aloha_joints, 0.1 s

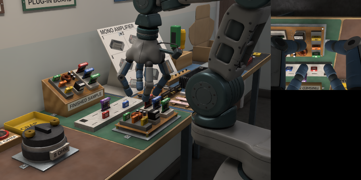R joints 17 -6 -27 132 -1 69 -50, 443 -89 140, 11 -1 -99, 77 64 8, 59, tips 0 -39 157, 39 0 157, 0 38 157, -38 0 157. Torso joints 526. Base. Camera 12 727 450, 46 -83 -32, -88 -48 -2
[0.297, -0.102, -0.475, 2.299, -0.021, 1.205, -0.865, 0.37, 0.000, -0.039, 0.157, 0.039, 0.000, 0.157, 0.000, 0.038, 0.157, -0.038, 0.000, 0.157, 0.526, 0.000, 0.000, 0.000]

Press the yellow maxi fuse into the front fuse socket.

[0.300, -0.102, -0.524, 2.270, -0.029, 1.222, -0.859, 0.45, 0.000, -0.046, 0.157, 0.046, 0.000, 0.157, 0.000, 0.046, 0.157, -0.046, 0.000, 0.157, 0.526, 0.000, 0.000, 0.000]
